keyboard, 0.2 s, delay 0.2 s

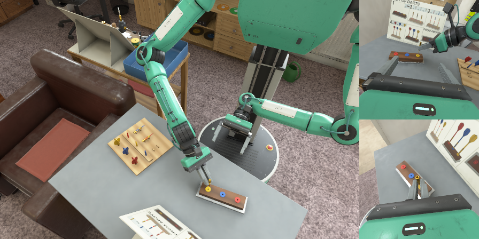R 107 918 393, 45 63 -63, -81 -1 -59, 8. L 194 879 528, -46 26 -85, -88 0 48, 110. Base. Camera 1012, 0 80 60, 100 0 0

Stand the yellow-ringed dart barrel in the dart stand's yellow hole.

R> f5 x8
